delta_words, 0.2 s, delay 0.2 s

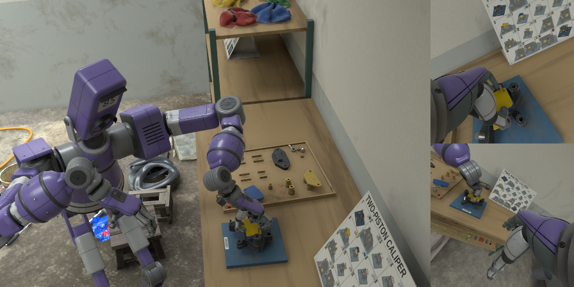R -298 925 1003, 1 100 0, 99 -1 -14, 96, tips 15 -12 123, 21 106 124, 4 106 125, -13 107 122. L 40 1120 1155, -2 98 -20, -100 -3 -9, 28, tips 15 -18 107, 16 -77 108, 6 -45 63, -10 -43 56. Base. Camera 2014, -4 55 83, 100 7 0

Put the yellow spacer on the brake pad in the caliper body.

L up 6 ccw 1 open 2t500501500i500498501m500500500r500500500 B500500500
